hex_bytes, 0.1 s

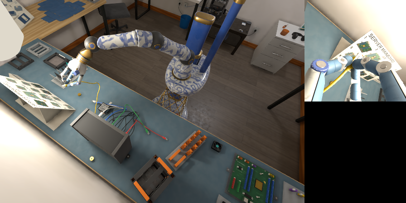R -416 618 478, -61 63 -48, -78 -38 49, 5, tips 0 -14 146, 3 1 141, -11 7 146. Base. Camera 953, 6 85 52, 100 -7 0

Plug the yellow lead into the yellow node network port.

84784670E800800800FFF8008187F57EE7EB7EC80B7F47E8800800800
